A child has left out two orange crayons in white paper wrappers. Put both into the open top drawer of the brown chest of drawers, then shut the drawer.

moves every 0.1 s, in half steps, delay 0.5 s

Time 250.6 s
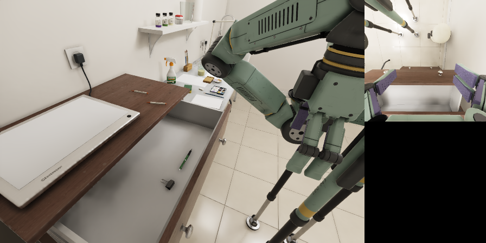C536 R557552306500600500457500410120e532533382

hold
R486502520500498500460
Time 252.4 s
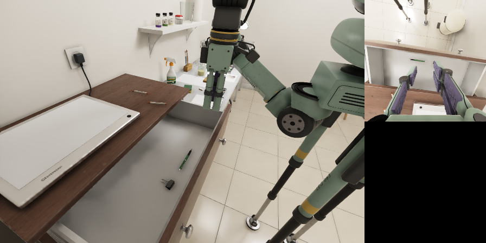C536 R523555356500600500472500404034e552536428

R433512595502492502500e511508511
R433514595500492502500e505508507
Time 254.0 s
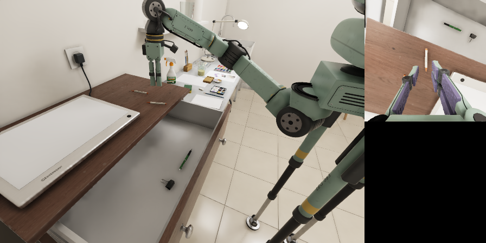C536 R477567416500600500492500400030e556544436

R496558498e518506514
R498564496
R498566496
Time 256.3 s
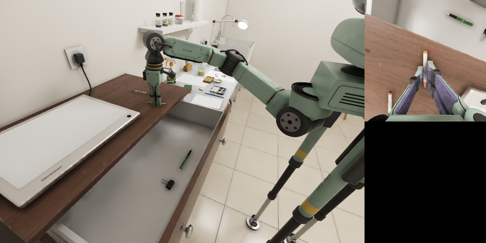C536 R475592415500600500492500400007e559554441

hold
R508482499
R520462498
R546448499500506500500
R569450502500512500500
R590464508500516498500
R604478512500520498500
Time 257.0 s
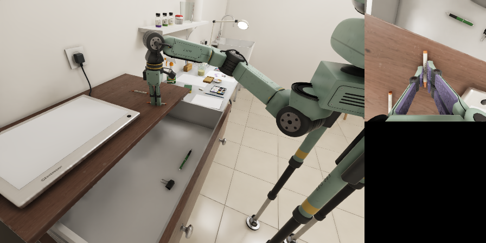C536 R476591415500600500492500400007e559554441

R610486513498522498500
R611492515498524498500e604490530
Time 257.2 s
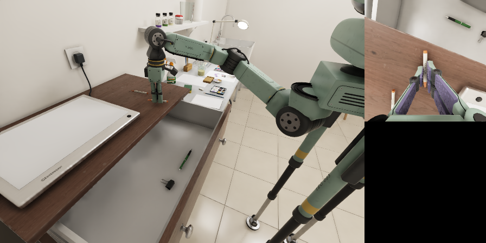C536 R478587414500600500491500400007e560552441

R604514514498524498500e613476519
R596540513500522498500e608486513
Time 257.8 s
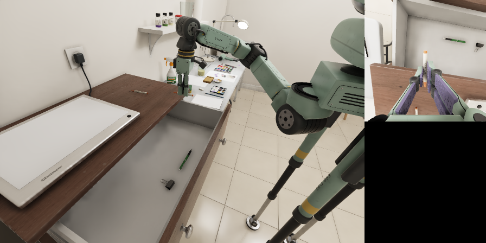C536 R508580418499600500471500404007e585547451

R502608500500502500500
R500610500500502500500
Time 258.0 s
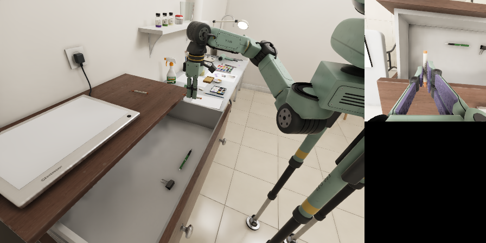C536 R518585419499600501464500407007e597545452

R500600500
R500588500500502502500
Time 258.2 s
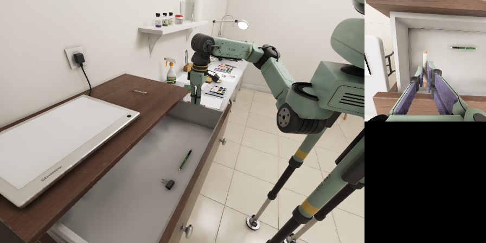C536 R521595419500600500461500408007e602549454

R500572500
R500558500
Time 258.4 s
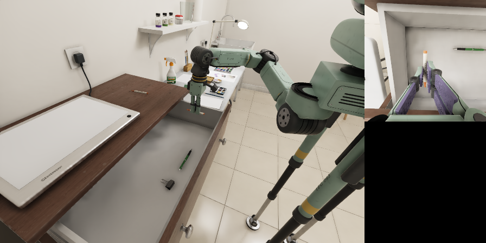C536 R522607419500600500460500408007e603555456

R500544500
R500532500500502500500
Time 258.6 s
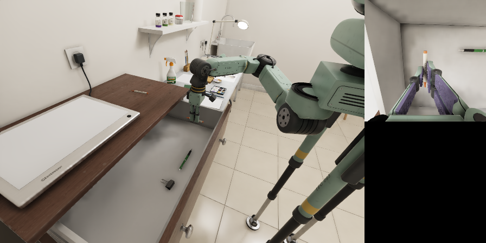C536 R522618419501600500460500409007e603560457

R500518500
R500506500
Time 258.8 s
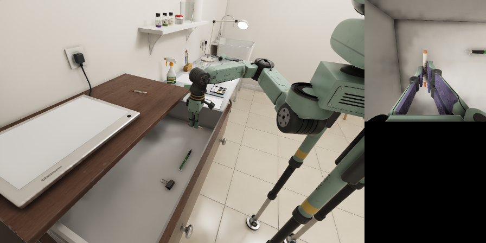C536 R522627419500600500459500409007e603565458

hold
hold
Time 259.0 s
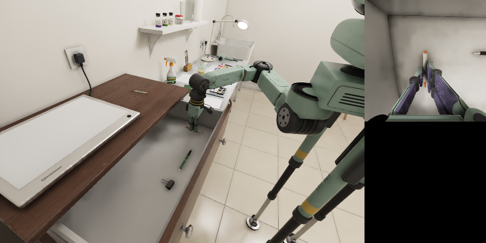C536 R522632419500600500459500409007e604568458

R500500500500500500523
hold
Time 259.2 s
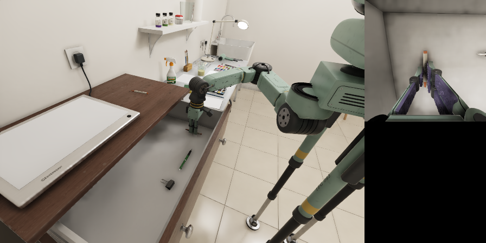C536 R522636419500600500458500409007e603570458

hold
hold
hold
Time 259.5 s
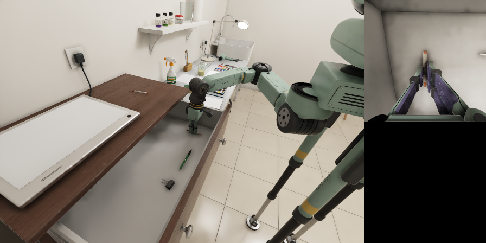C536 R522636419500600500458500409007e603570458

hold
R500488500500504500500
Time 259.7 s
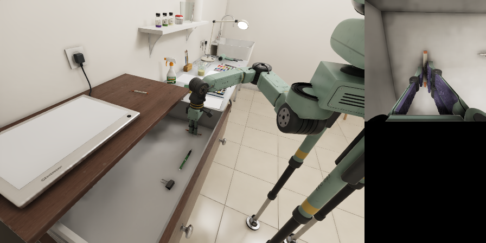C536 R522636419500600500458500409009e603570458

R500466500500516500500
R500438500500530500500
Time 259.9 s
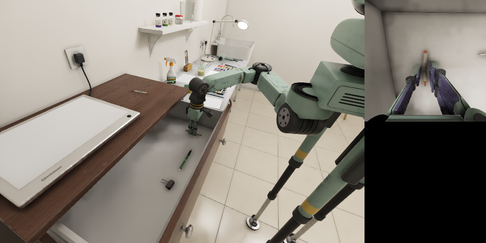C536 R522636419500600500458500409023e603570458

R500414500500542500500
R500400500500548500500
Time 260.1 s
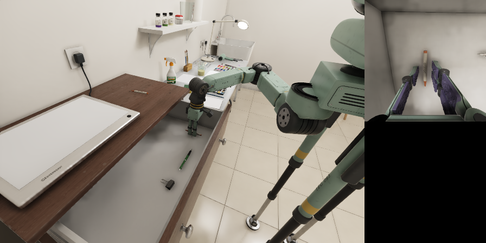C536 R522636419500600500458500409030e603570458

R500392500500552500500
R500390500500552498500
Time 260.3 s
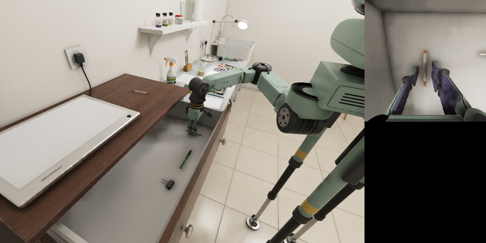C536 R522635419500600500457500410030e603570458

R500388500500554498500
R496390500500556500500
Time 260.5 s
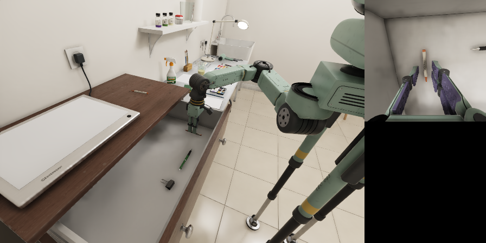C536 R522629419500600500449500414030e604567458

R490392503500562500500
R479402507500566500500
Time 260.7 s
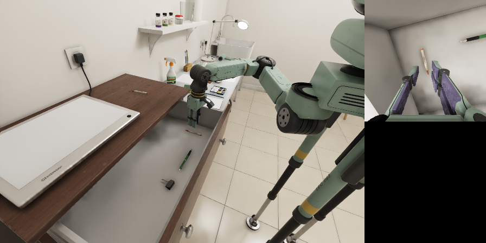C536 R522619419499600500435500424030e604561457

R463416512500570500500e465458480
R448436516500574500500e450474484
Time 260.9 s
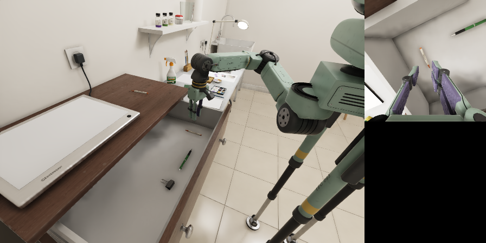C536 R522607419500600500422500438030e605554455

R434458520498574500500e434494490
R422480523500574500500e430494486
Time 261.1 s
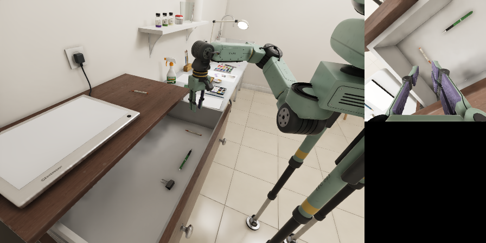C536 R521596419500600500411500455030e605547453

R413496526500574500500
R409504527502572500500e423502481
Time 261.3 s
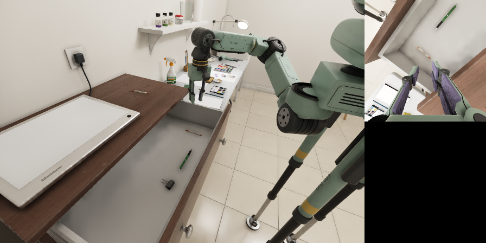C536 R520585420500600500403500477030e604539450

R405508529502574502500e415516482
R405512529500574502500
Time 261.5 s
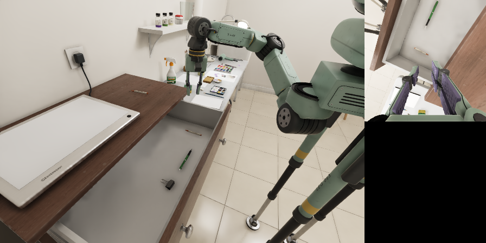C536 R515578421500600500400500503030e599537448

R407512529500574502500
R407510529502574502500
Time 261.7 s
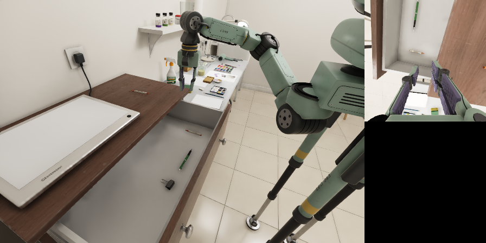C536 R507575424500600500404500529030e591536447

R403510530502574502500
R405512529502572502500
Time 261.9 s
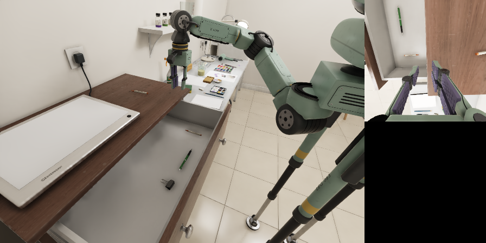C536 R498575426501600500415501552030e583536445

R411512529502570502500
R418516526502566502500
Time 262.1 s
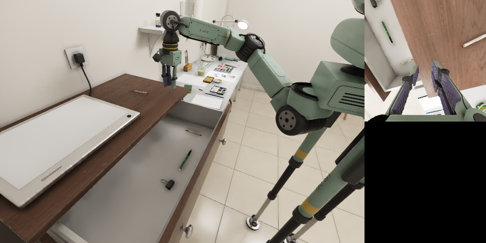C536 R488576429501600499432501573030e574538443

R434520522502556502500
R452520520502542502500
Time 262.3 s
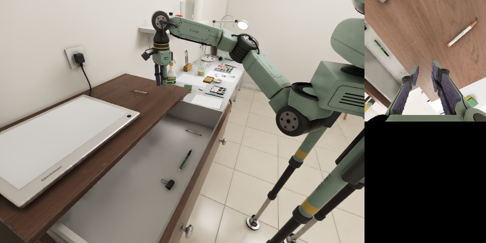C536 R478577432501600499453501588030e566538438

R469516514502528502500
R481512510502516502500
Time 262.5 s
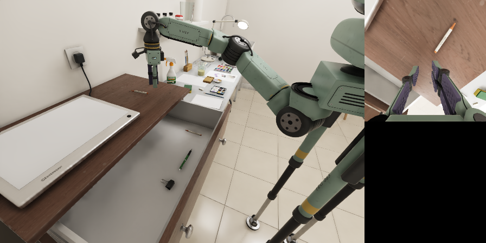C536 R469578435501600499477501597030e556539433

R491508505502510500500
R494504503
